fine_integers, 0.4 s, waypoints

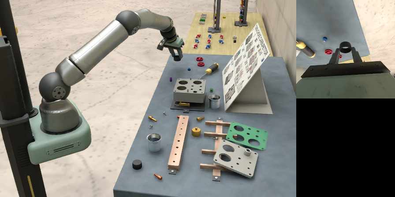R 748 293 70, 42 21 -88, -45 89 0, 38. Base. Camera -150 -1234 746, 37 80 -47, 90 -44 -4
74755,29265,7035,-6198,25832,1504,3795,0,0,0

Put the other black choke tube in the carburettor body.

68007,16326,9642,-6202,25883,1525,3005,-6,-11,2
